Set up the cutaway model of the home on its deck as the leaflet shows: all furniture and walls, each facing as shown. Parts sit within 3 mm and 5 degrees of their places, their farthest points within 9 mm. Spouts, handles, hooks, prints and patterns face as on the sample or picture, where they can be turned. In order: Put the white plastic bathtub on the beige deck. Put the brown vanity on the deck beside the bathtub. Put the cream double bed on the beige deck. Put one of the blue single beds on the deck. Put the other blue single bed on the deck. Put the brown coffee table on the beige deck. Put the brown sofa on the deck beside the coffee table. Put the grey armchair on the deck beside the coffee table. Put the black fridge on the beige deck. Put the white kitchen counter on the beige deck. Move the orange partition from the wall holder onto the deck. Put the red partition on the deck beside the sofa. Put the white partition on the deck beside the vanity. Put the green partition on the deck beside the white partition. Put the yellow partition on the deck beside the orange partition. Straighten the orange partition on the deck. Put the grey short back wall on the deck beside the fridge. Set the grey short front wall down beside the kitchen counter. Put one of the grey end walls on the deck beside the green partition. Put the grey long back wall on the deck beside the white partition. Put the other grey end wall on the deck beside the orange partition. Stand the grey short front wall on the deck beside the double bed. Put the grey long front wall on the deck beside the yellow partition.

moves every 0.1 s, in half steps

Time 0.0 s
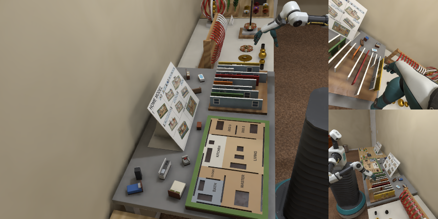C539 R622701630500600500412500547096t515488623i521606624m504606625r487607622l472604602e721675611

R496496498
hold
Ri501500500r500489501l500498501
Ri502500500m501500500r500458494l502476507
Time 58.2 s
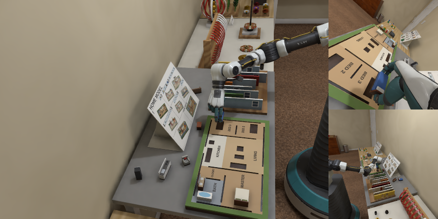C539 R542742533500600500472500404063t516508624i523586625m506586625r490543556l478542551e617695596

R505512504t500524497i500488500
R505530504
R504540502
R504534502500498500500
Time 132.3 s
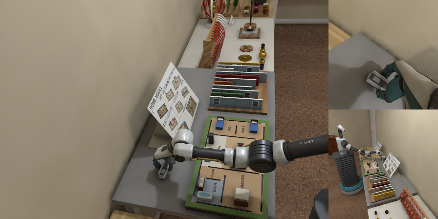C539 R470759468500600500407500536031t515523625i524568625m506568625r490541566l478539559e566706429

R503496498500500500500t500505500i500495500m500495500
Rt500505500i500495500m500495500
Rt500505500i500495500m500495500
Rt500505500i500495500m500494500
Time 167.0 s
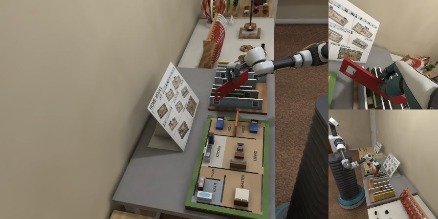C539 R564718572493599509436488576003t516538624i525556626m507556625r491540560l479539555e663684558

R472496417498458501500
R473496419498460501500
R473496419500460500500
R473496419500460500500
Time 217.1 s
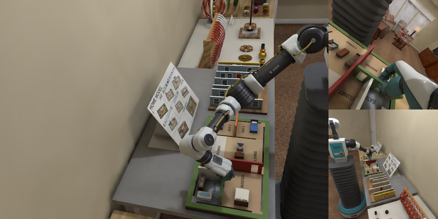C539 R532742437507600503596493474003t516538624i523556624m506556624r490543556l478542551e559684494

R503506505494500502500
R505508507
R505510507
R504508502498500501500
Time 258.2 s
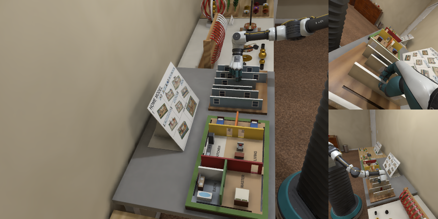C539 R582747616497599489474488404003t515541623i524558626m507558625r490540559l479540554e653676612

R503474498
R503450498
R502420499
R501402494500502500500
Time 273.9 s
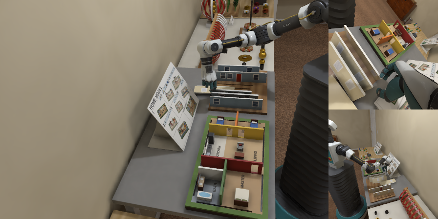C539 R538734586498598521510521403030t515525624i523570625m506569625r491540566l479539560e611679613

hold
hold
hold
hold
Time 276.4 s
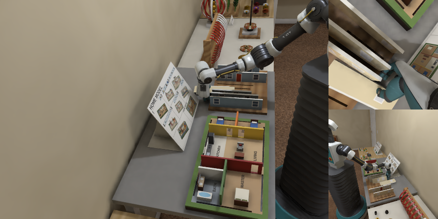C539 R535760606519569570482573434030t515525624i523570625m506569625r491540566l479539560e605693584

R503500508503500501500
R504502517504500499500
R506502523
R509498523
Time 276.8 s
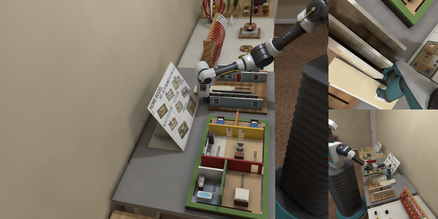C539 R535760608519567572482574435029t515525624i523570625m506568625r491540566l479539560e604693584

R510498525
R509498523m500502501
R507498517
R507498510m500503501
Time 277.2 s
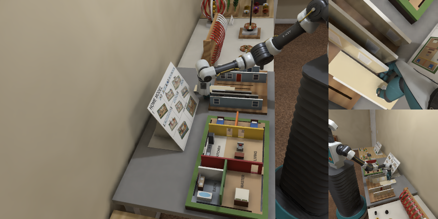C539 R536760612519567571482574435029t515525624i523570625m506568625r491540566l479539560e605692587

hold
R504498502m500503501
Rm500503501
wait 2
Rt500505500i500496500m500496500
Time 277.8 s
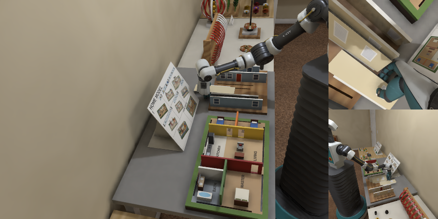C539 R536760613519568571482574435030t515525624i523570625m506569625r491540566l479539560e605692588

Rm500495500
Rt500505500i500496500m500495500
Rt500504500i500496500m500495500
Rt500504500i500496500m500495500
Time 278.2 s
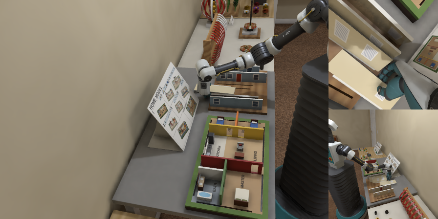C539 R537761613519567572483574435019t515530624i523565625m506563626r491540566l479539560e605692588

Rt500504500i500496500m500494500
Rt500504500i500496500m500495500
Rt500504500i500496500
Rt500504500i500495500
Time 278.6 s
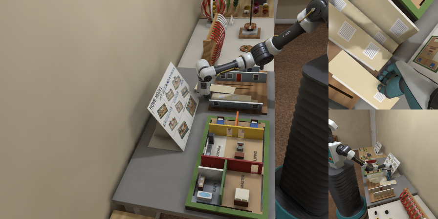C539 R537760613519567572483574435008t515535624i523560625m506557626r491540566l479539560e605692588

Rt500503499i500499500m500497499
Rt501510496i499496498m500494497r499500498l500500498
Rt499500500i500498500m500500499r499500500l500499500
Rt499498502m500502501r500500501l500500501
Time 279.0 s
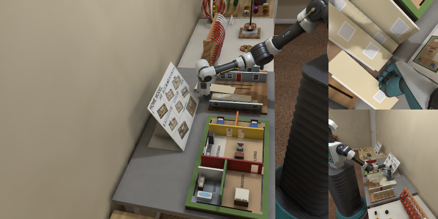C539 R537760613519567572483574435000t516542623i523556624m506553624r490540565l479539559e605692588

Rt500499500i500501500m500500501r500500501l500500501
Rt500499500i501500500m500501501
R503494501t500499500
R504488502i500500501
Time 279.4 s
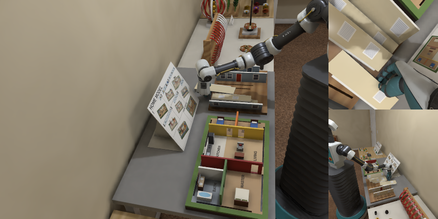C539 R537760613519567572483574435002t515539624i524556625m506555625r490540566l478539560e605692588

R503480505501500497500
R505472507
R503470508501498497500
R506472508499498498500
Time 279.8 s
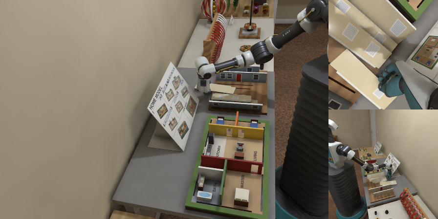C539 R537756615520567572484575435003t515538624i523556626m506556625r490540566l478539560e605691590

R505476507499500498500
R505482504499500498500
R502490499
R502494499
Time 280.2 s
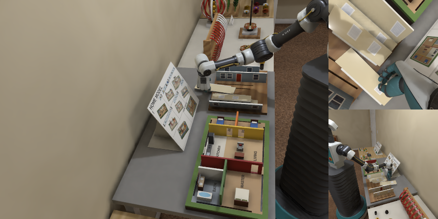C539 R537753616520567571485574434003t515538624i523556626m506556625r490540566l478539560e606690592

hold
hold
Rt504520492
hold
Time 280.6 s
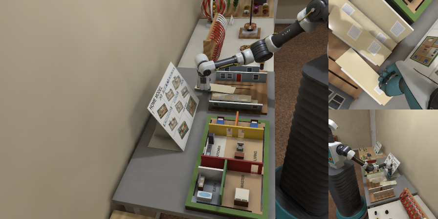C539 R537753616520567571485574434000t517547621i524557626m506556626r490540566l478539560e606690592

hold
Ri500498499
hold
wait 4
R504476499t497474505i499509499m500511499
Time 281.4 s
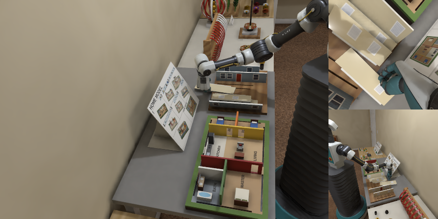C539 R537753616520567571485574434000t517552619i524559626m506557626r490540566l478539560e606690592

R503456501t497462505i500516499m500523499
R501436502500508500500t498454504i500527500m500528500
R503428501497516499500t500464501i500531500m500530500
R499444503494526502500t500476500i499522500m500522500
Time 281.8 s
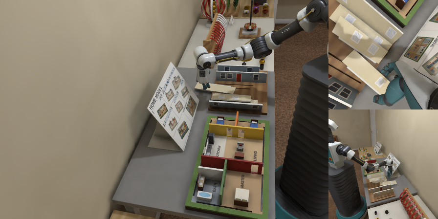C539 R537741616525568569480573435076t515501625i524592626m507592626r490540566l478539560e606688597

R499472506491534504500i499513499
R499492506491540504500
R500496507492540506500
R502500506492540506500m500501500
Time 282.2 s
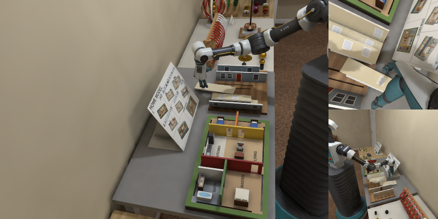C539 R537740617539573556461568438092t515493625i523600625m507600625r490540566l478539560e604684601

R502500506492538506500
R502500506493538507500
R502498506494538509500
R503498508494540509500
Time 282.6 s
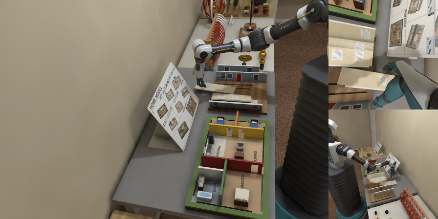C539 R537741618549578540442563449092t515493625i523600625m507600625r490540566l478539560e605681605

R502500506494540509500
R502500506494540509500
R503498505496538508500
R505498507497538509500
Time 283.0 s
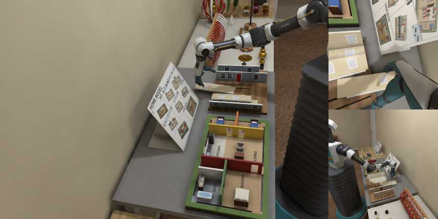C539 R537741619553582522426558465092t515493625i523600625m507600625r490540566l478539560e607679610

R505500507497538509500
R505500507497540509500
R505498507497540509500
R505500507500540510500
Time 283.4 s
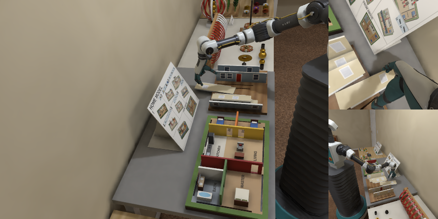C539 R538742620551586506415552487092t515493625i523600625m507600625r490540566l478539560e612675617

R505500507500538510500
R503500505500538510500
R503498505501538512500
R503498505502540510500
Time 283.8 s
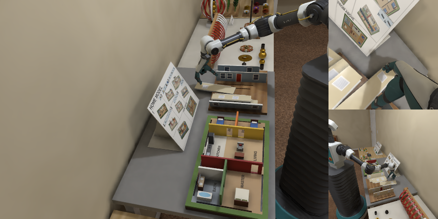C539 R538743621545589493411545511092t515493625i523600625m507600625r490540566l478539560e617671624

R505498504501536509500
R504498502502524506500
hold
R503498498500502500500
